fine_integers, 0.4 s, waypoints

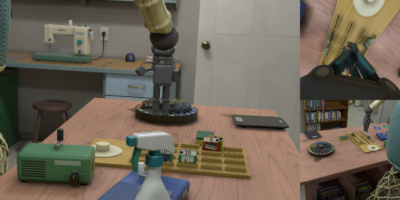R 598 -455 922, 0 0 -100, 35 94 0, 0. Base. Camera -16 -1784 1271, 39 90 -21, 92 -39 4
59792,-45498,92219,-5658,-30891,-34,0,0,0,0

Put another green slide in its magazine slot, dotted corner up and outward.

54128,-52237,87449,-8225,-30310,-14,900,-1,1,-1
